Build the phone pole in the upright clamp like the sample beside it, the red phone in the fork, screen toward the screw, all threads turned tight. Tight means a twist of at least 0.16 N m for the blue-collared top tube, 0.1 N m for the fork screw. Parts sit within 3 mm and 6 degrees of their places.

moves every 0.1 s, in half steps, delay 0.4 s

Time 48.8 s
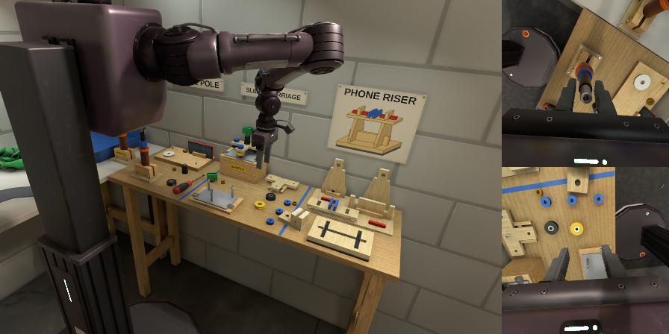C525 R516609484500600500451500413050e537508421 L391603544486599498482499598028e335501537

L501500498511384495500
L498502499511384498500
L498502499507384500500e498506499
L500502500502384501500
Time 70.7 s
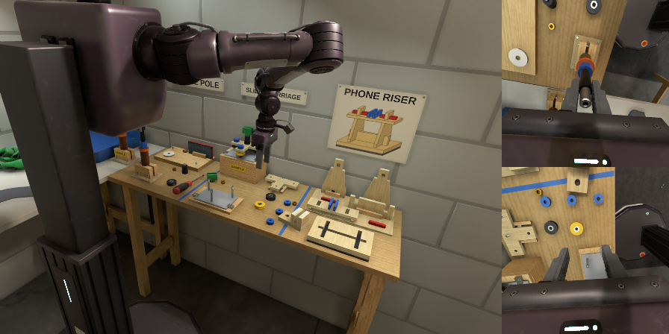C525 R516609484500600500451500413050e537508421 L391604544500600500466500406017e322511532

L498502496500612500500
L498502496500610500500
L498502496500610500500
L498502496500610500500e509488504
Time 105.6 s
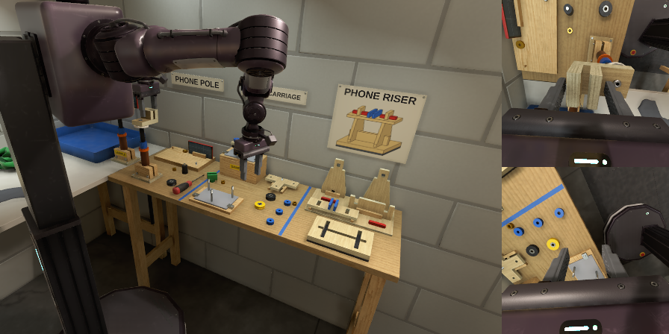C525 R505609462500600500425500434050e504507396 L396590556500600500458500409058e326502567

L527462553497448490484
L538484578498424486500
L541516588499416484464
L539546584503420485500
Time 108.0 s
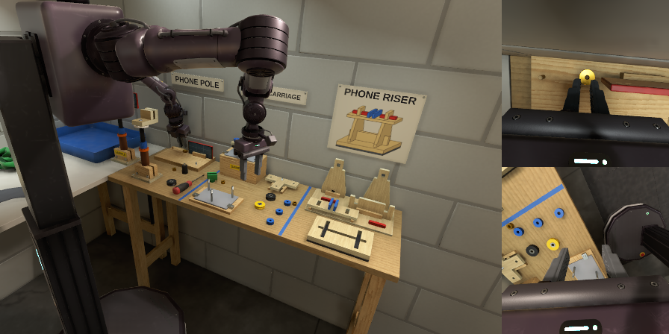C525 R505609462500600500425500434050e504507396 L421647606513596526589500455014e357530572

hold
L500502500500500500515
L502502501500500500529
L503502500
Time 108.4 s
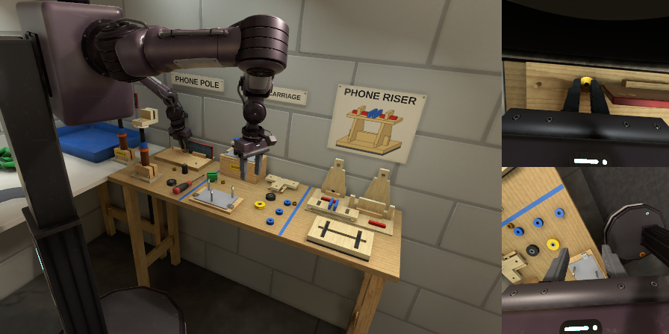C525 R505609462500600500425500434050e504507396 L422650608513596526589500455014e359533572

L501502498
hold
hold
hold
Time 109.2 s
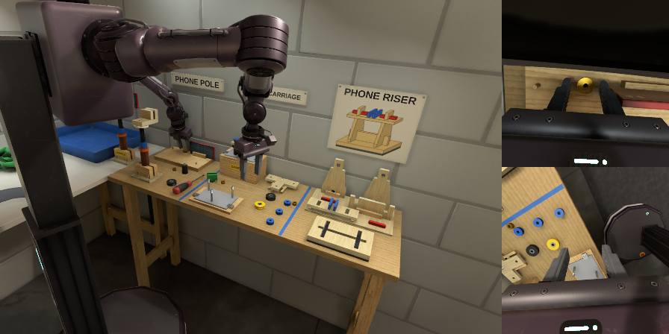C525 R505609462500600500425500434050e504507396 L422650608513596526589500455043e360533572

L500512497500500500495
L501514498
L500510500
L498506499
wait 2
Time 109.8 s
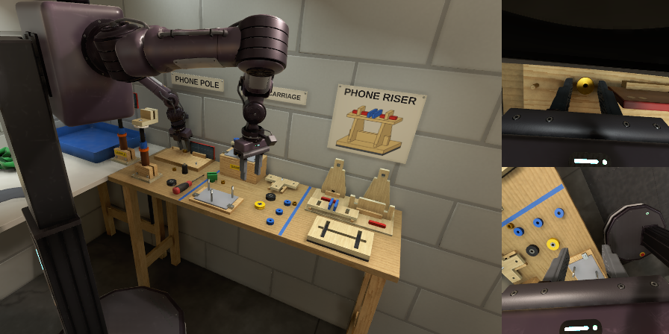C525 R505609462500600500425500434050e504507396 L422652608513596526589500455038e360534571

L498502499500500500462
hold
hold
hold
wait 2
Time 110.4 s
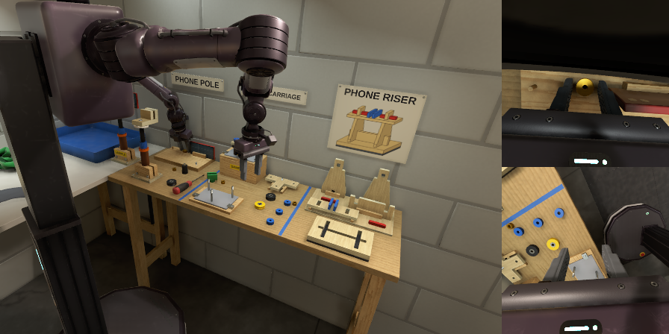C525 R505609462500600500425500434050e504507396 L422653608513596526589500455038e361535571

hold
hold
L492478487
L487454474
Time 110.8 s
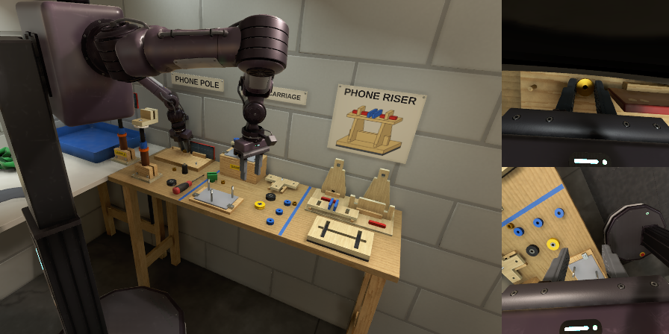C525 R505609462500600500425500434050e504507396 L422653608513596526589500455027e361535571

L487428474
L488410479e457448509
L490400483e464444506
L490400483500502500500
L489400480500504500500
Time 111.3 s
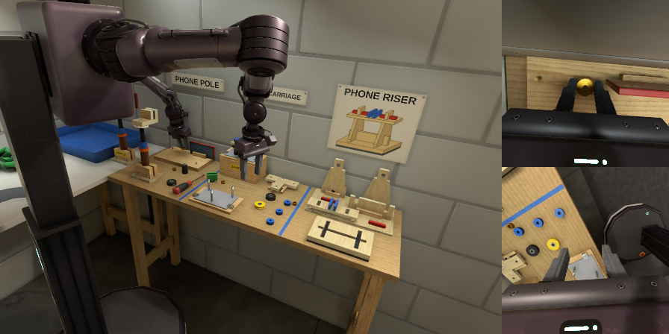C525 R505609462500600500425500434050e504507396 L420643604513596526589500455027e354530573

L487402476499506502500
L484400474499506502500
L482402470500506500500e462464491
L475412458500508500500e456468486
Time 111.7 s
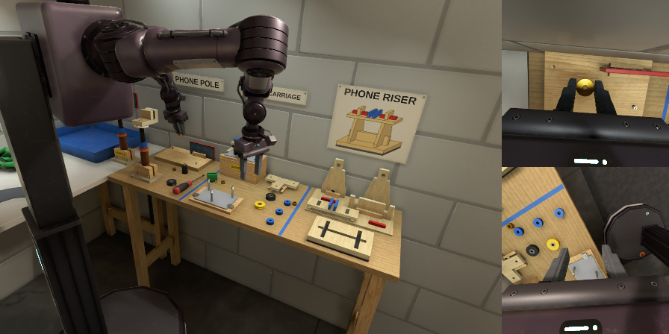C525 R505609462500600500425500434050e504507396 L418621601514596526589500454027e343519573

L467422445499512502500e453480484
L461432434499514502500e452486481
L458438427500516500500
L458442427500516500500
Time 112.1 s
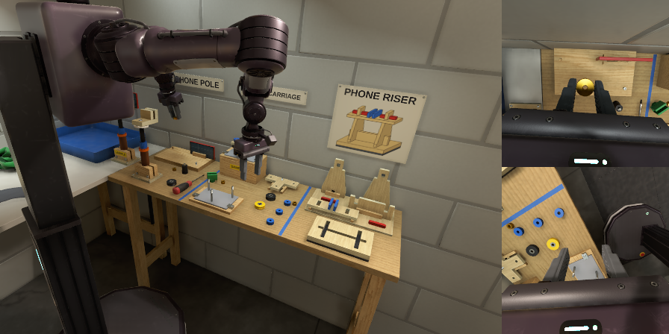C525 R505609462500600500425500434050e504507396 L415602595515595526587500450027e335513571

L459444432499516502500
L466456444499512502500
L475470458497508500500
L489486478
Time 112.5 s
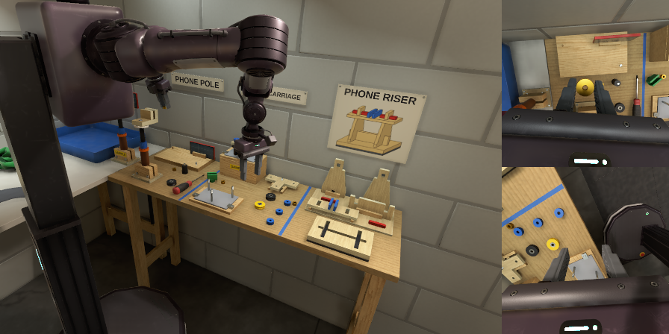C525 R505609462500600500425500434050e504507396 L405585579518595524580500439027e320511565

L496498492499502502500
hold
hold
B500499501
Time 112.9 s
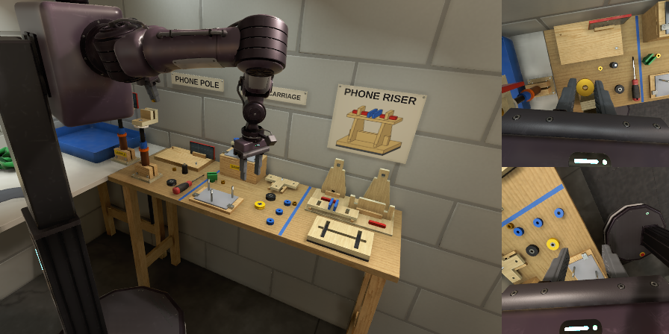C525 R505609462500600500425500434050e504507396 L400577570519596522575500434027e314511562

B496492508
B491478520
B485464532
L504494483503500500500 B482455539
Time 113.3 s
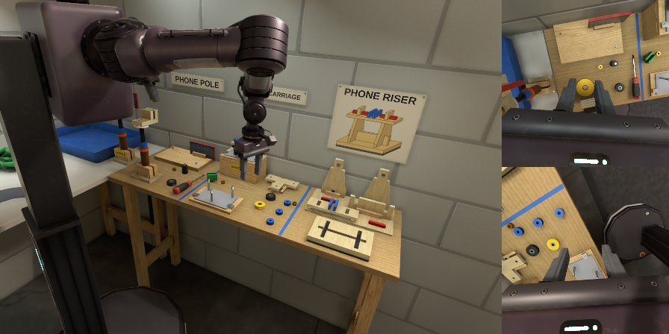C525 R505609462500600500425500434050e504507396 L400578570519596521575500434027e314511562

L506494485 B481453540
B484459535
B488470526
B495486513
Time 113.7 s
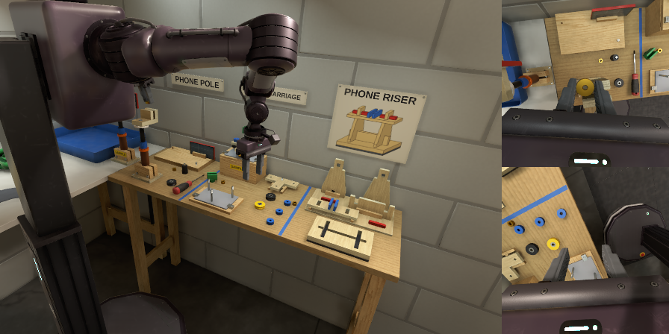C525 R507609460500600499430500429050e510507394 L394578561518596522580499440027e311511550

hold
hold
hold
hold
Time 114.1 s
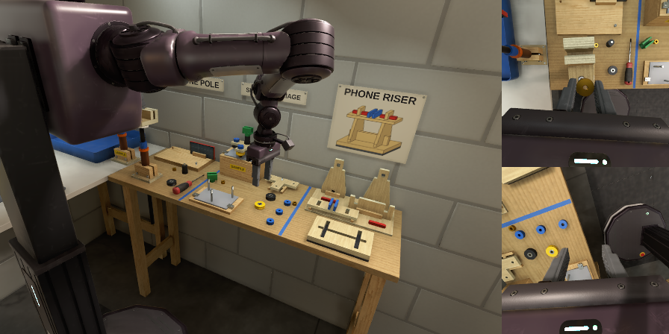C525 R514609454500600501437500423050e522507391 L392576543515596525585501447027e308511524

hold
hold
hold
hold
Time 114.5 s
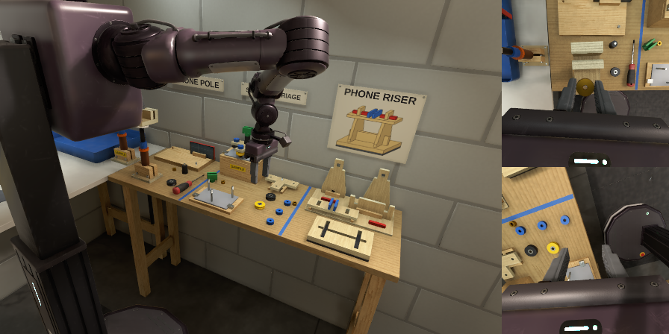C525 R512609457500600499437500423050e523507391 L390578547515596524585500447027e308511523

hold
L496518499
L496532495
L496536495
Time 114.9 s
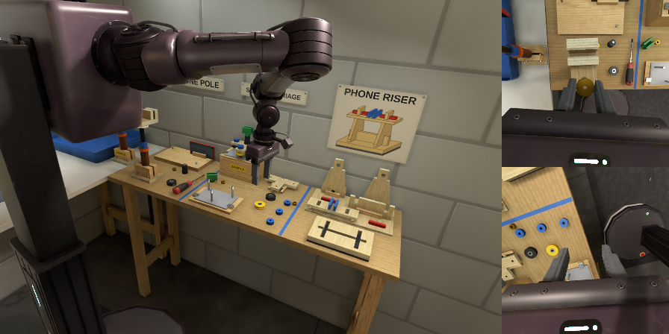C525 R513609455500600500437500423050e523507391 L392577545515596525585500447027e308511523

L498530496
L500518497
hold
L498502499
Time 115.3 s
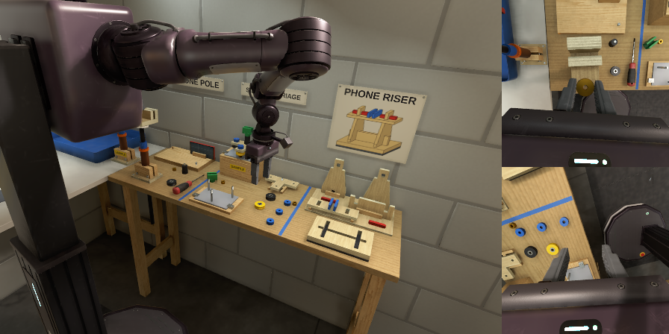C525 R513609456500600500437500423050e523507391 L391582545515596525585500447027e308512523

hold
L500504497
L501516496
L501528496
L500526497
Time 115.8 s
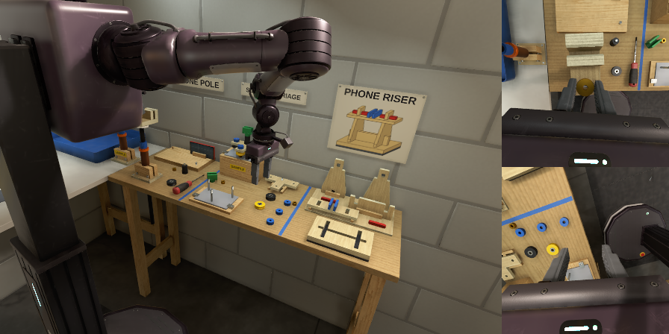C525 R513609456500600500437500423050e523507391 L391585545515596525585500447027e308513523

L500520497
L498516499
L498514496
L498508496
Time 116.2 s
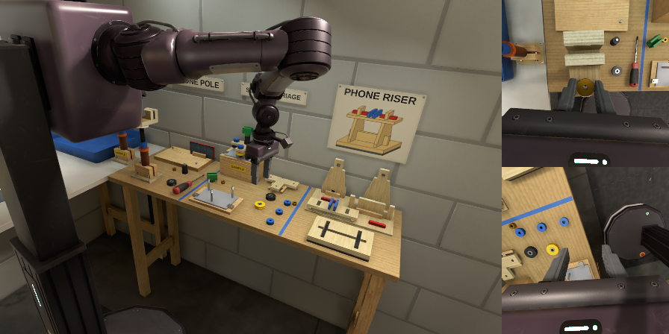C525 R513609456500600500437500423050e523507391 L391588545515596525585500447027e308513523

hold
hold
L498504499498500499514
hold
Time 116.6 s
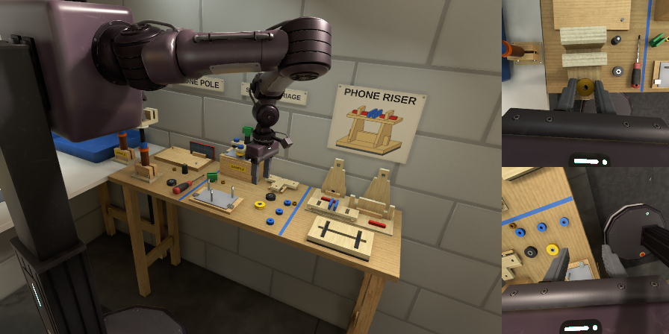C525 R513609456500600500437500423050e523507391 L391592544515596525585500447027e308514523

hold
hold
hold
hold
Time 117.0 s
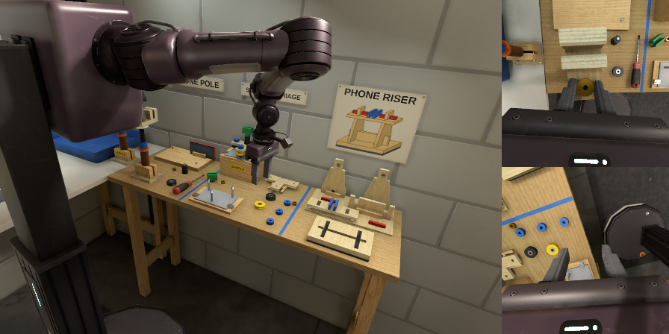C525 R513609456500600500437500423050e523507391 L391592544516596524585499447029e308514523

L498488499
L498462499
L510442502499500502500
L532436513495500504500
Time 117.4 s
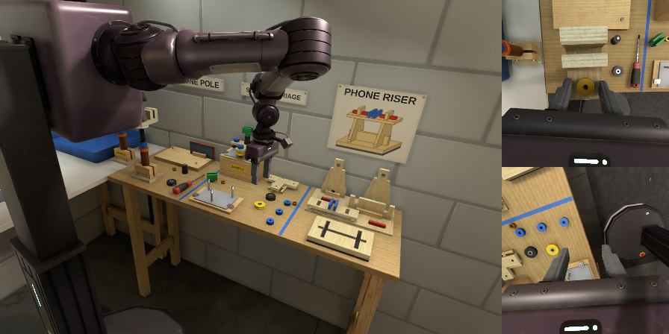C525 R513609456500600500437500423050e523507391 L391592544516596524585499447041e308514523

L559450527491500506496e574452554
L582478540488500506500e601436558
L590500546487500508488e614428550
L588512545490500508500e619442539
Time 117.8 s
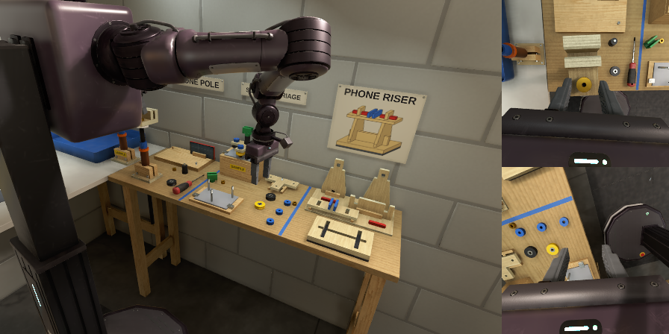C525 R513609456500600500437500423050e523507391 L394581546515596523585499447041e312511526

L576534538491500506491e606472530
L555568526492500504500
L541590521493500503500
L535600520496500502500
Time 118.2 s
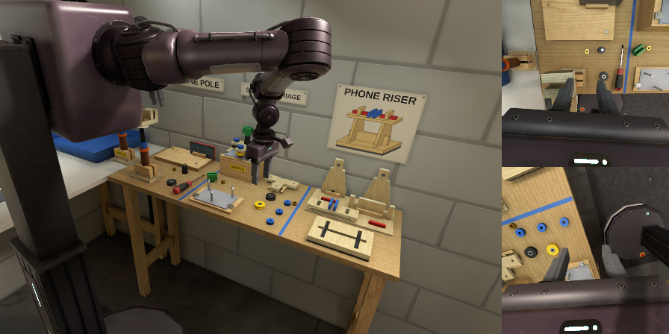C525 R513609456500600500437500423050e523507391 L413579556509599514585500447029e335497537

L536602518496500502500
L538602519494500501500e577544508
L538600519493500503500
L537598516496500502500
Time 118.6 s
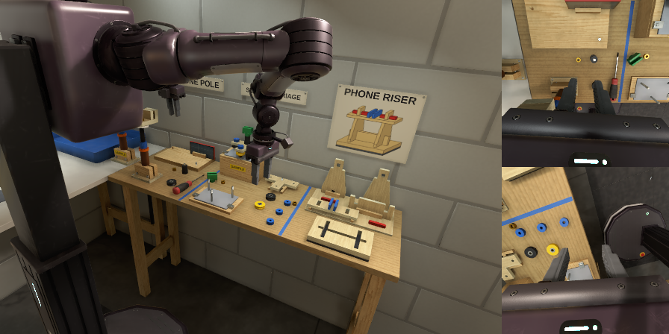C525 R513609456500600500437500423050e523507390 L424593561505599508585500448025e349500540

L536600515496500502500
L535600517496500502500
L530600516496500502500
L524600514496500502500
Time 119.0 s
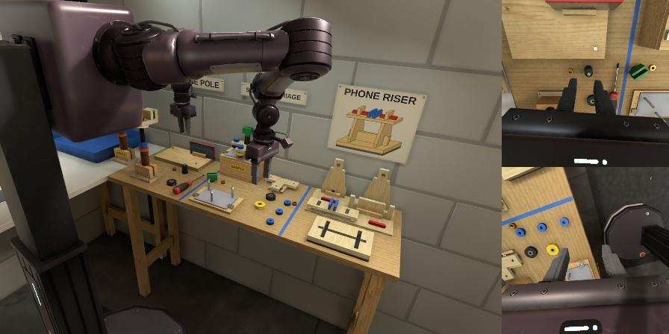C525 R513609456500600500437500423050e523507390 L433615566503600504585500448025e366510542

L514590508
L503572502
L496546499
L492520497
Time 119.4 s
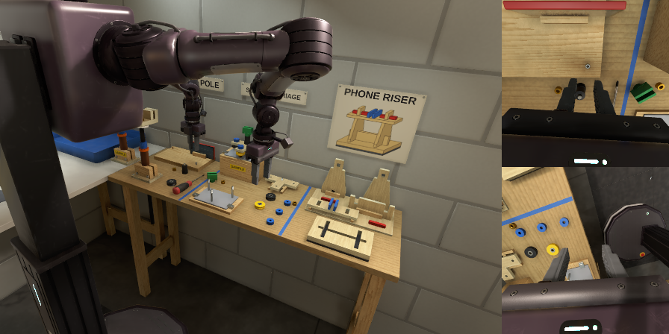C525 R513609456500600500437500423050e523507390 L441636570500600500585500448025e383525538

hold
L496502499500500500500
hold
hold
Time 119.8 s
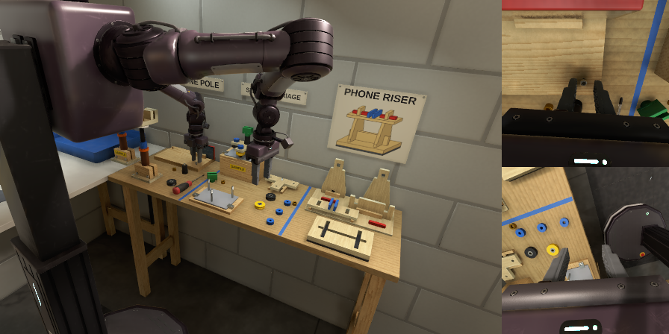C525 R513609456500600500437500423050e523507390 L443649570500600500585500448025e394539529

hold
hold
hold
L495498497
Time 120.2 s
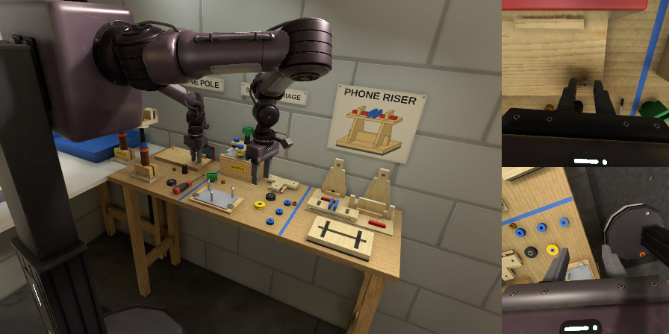C525 R513609456500600500437500423050e523507390 L443650570500600500585500448025e394539529

hold
hold
hold
L492508497
L492516497500500500475
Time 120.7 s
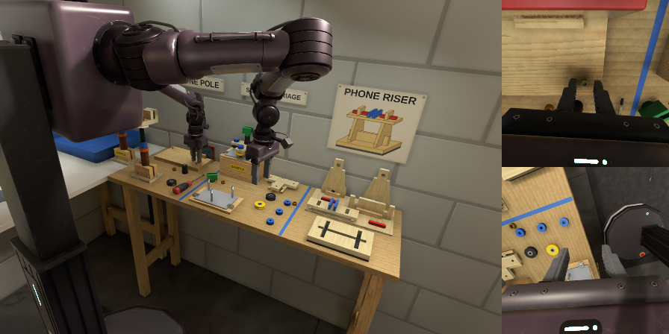C525 R513609456500600500437500423050e523507390 L443649570500600500585500448025e394539529

L494514498
L496508499
hold
hold
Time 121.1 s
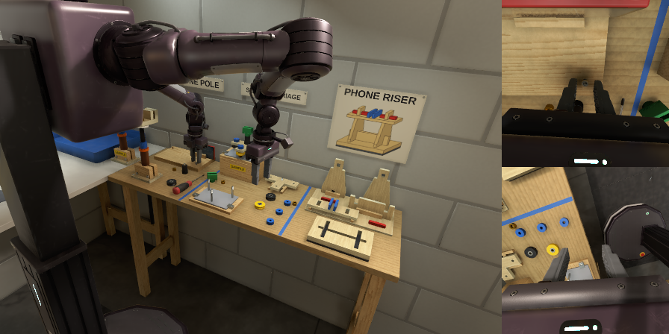C525 R513609456500600500437500423050e523507390 L442651570500600500585500448025e394539529

hold
hold
hold
L495474497
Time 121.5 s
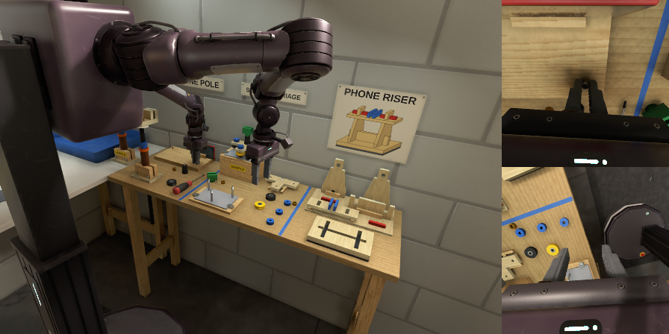C525 R513609456500600500437500423050e523507390 L442652570500600500585500448010e395541528

L495446497
L495420497
L497406490
L501400481500502500500
L503402471e476432520
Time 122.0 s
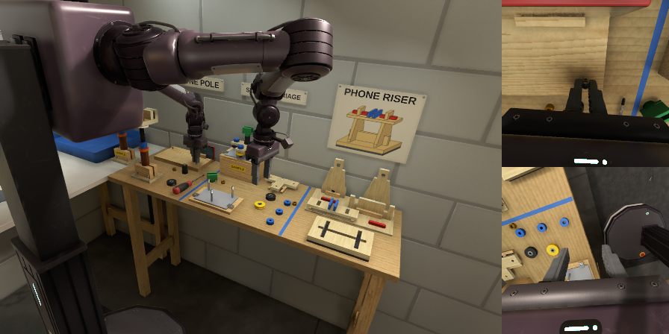C525 R513609456500600500437500423050e523507390 L442646570500600500585500448009e391536532

L504404466
L505404465497502500500
L505404465
L507402466500502500500
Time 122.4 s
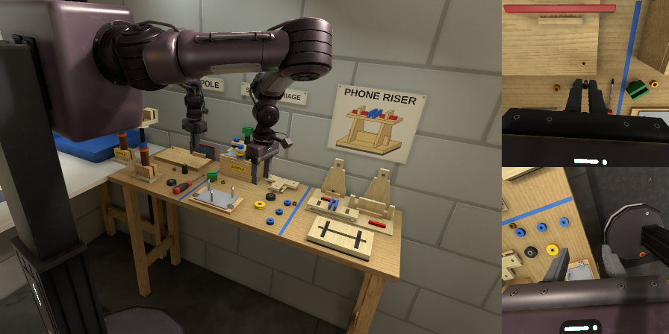C525 R513609456500600500437500423050e523507390 L443625567500600501585500447009e382521539

L505404465500502500500e496436495
L504404466e502426490
L504406466499502502500e504424483
L506412467e505426479
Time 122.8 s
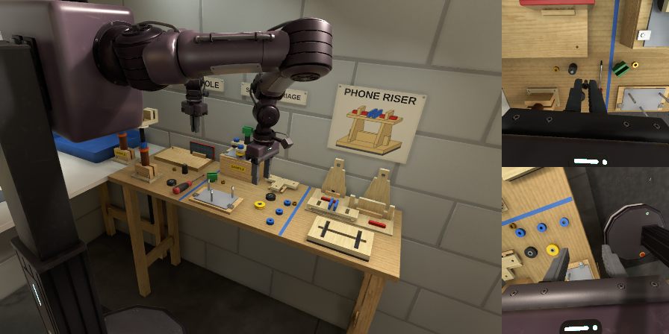C525 R513609456500600500437500423050e523507390 L444606560500600500584500446009e377513540

L504428473500502500500e507440480
L502448480e506460485
L498476489e509482491
hold
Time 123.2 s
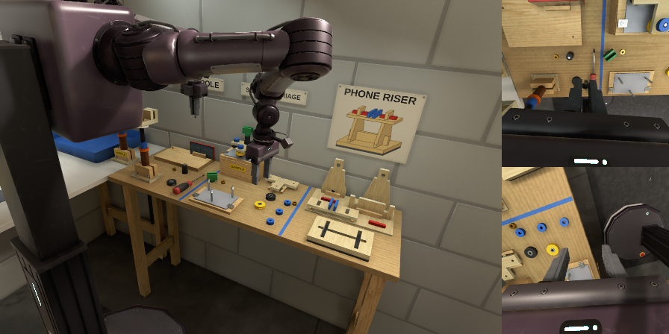C525 R513609456500600500437500423050e523507390 L446584553500600500584500445009e375497538

hold
L497502500
hold
hold
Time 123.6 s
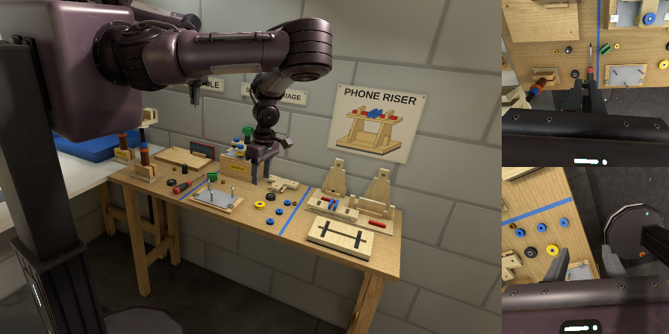C525 R513609456500600500437500423050e523507390 L446575549500600500583500445009e375488535

B497502503
B487509511
B475519522
B464526531
B457530537
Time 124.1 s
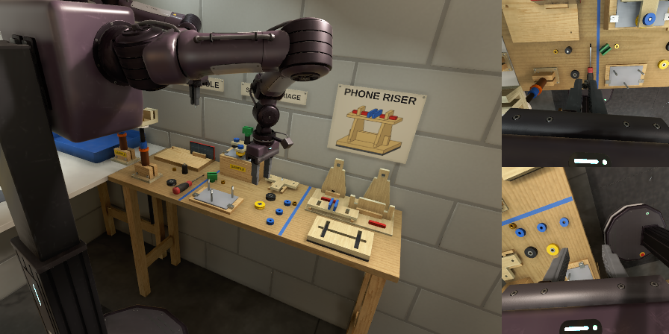C525 R513609456500600500437500423050e523507391 L446575550500600500583500445009e374488535

B456531538
B461529534
B470522526
B483512516
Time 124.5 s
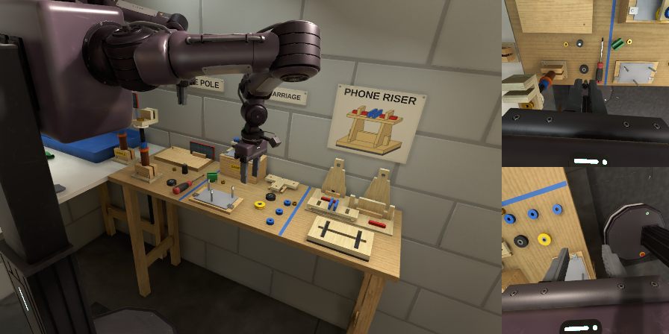C525 R496609460500600500443500418050e508507396 L423575549500600500587500451009e346488527

hold
hold
hold
hold
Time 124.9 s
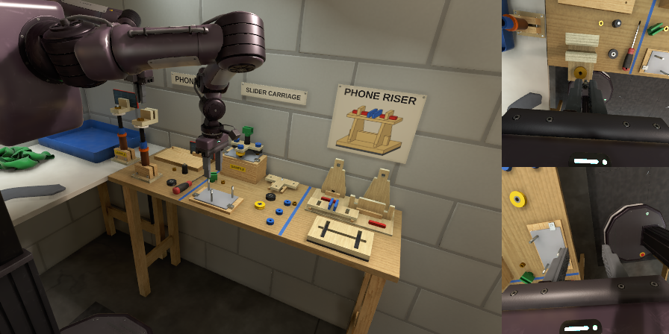C525 R471608463501600500451501413050e493507401 L389574544501600500591499460009e323488518

hold
hold
hold
hold
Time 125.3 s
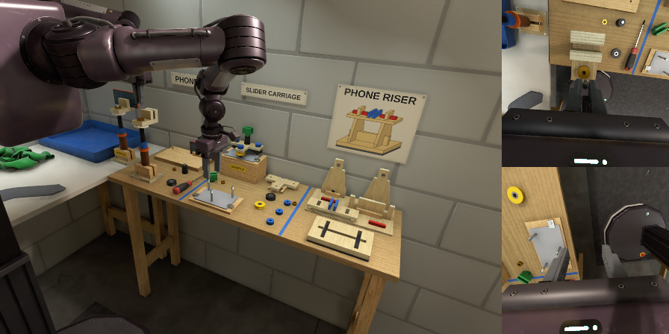C525 R474610464500600500451499413050e494507401 L393575545499600500592501460009e324488518

hold
hold
L498516499500504500500
L497530498500508500500
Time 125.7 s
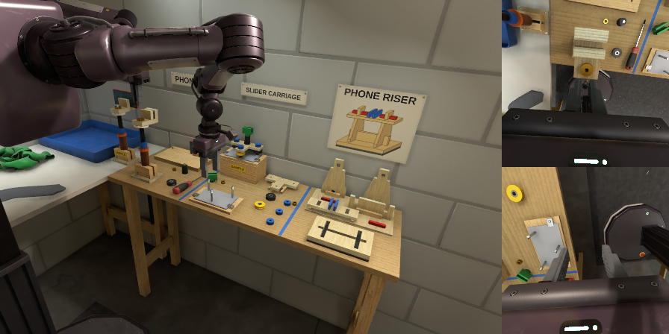C525 R472609463500600500451500413050e494507401 L390574544500600500592500460009e322488518

L498536499500508500500
L502532501500508500500
L500520500
hold
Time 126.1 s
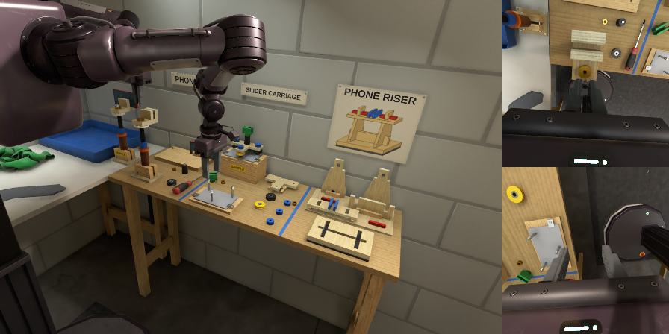C525 R473609463500600500451500413050e494507401 L391577545500600500591500458009e324490519

hold
hold
hold
hold
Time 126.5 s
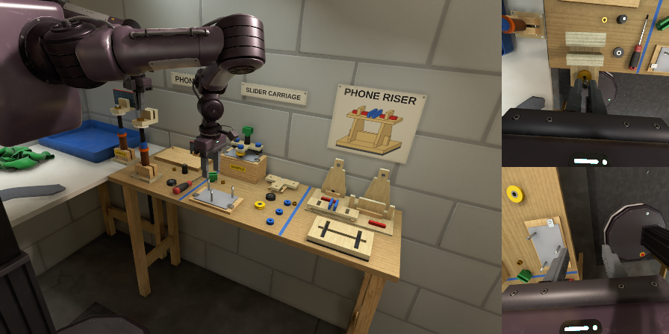C525 R473609463500600500451500413050e494507401 L392582545499600500589500454009e325492519

L497502500
hold
hold
L496502499
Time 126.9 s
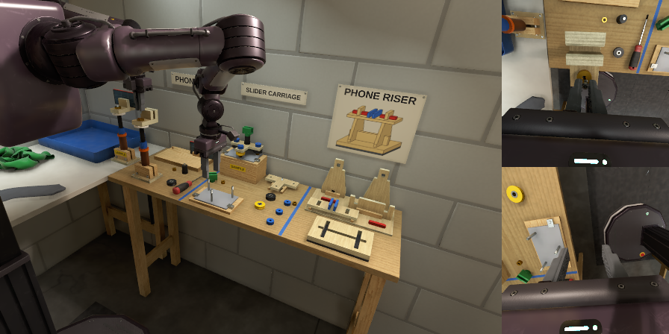C525 R473609463500600500451500413050e494507401 L392582545500600500589500454009e325492519

hold
hold
L493512493501500498500
L490524490
L492524494
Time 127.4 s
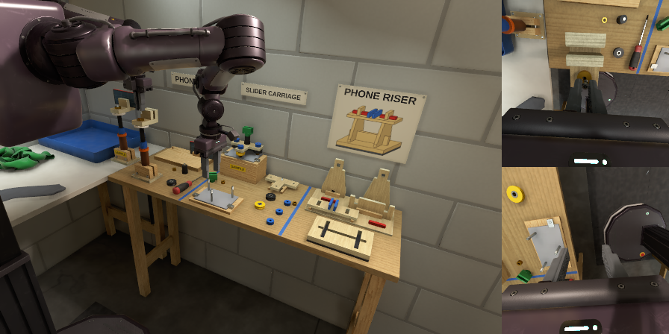C525 R473609463500600500451500413050e494507401 L392582545500600500589500454009e325492519

L494518498
L497518498
L497518498
L498516499
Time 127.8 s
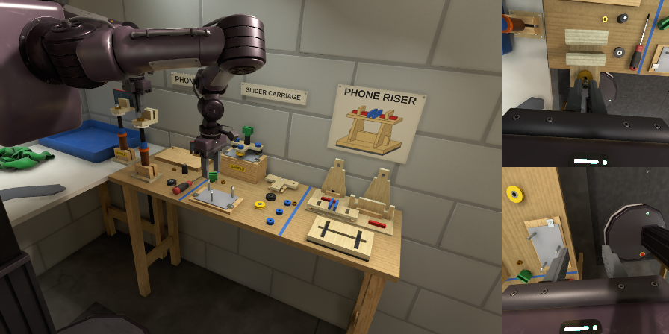C525 R473609463500600500451500413050e494507401 L391585544500600500589500454009e323494520

L498514499
L497510498
hold
hold
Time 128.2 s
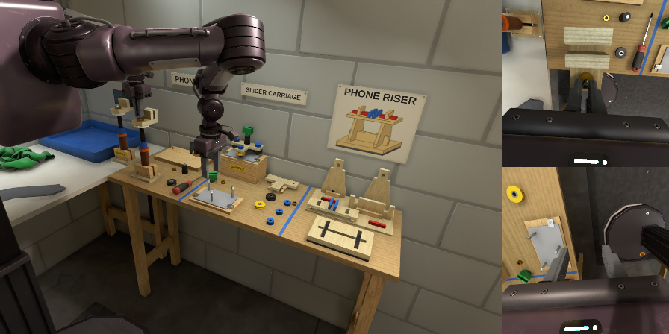C525 R473609463500600500451500413050e494507401 L391589544500600500589500454009e324495520

L496502499498550499500e511484495
L496502499500600500500
L496502499501616498500
L496502499500616500500
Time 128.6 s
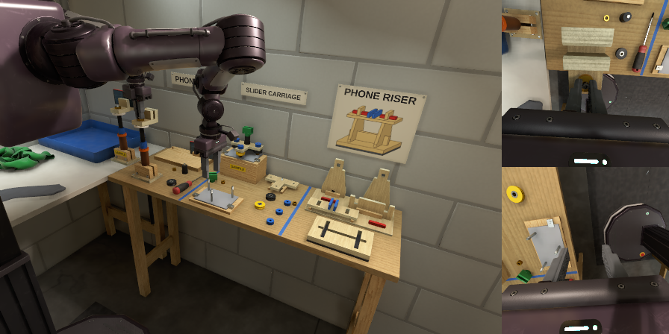C525 R473609463500600500451500413050e494507401 L391590544500600500589500454009e324496521

L496502499500618500500e512494496
L496502499500618500500e508500499
L496502499501618498500e504504501
L496502499501616498500
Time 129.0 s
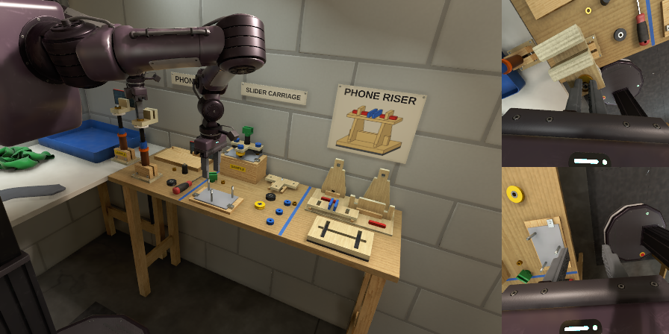C525 R473609463500600500451500413050e494507401 L391590544501600500548499412009e325492519

L496502499502616501500e508498499
L496502499502618501500e506506502
L496502499500616500500
L496502499500616500500e508498499
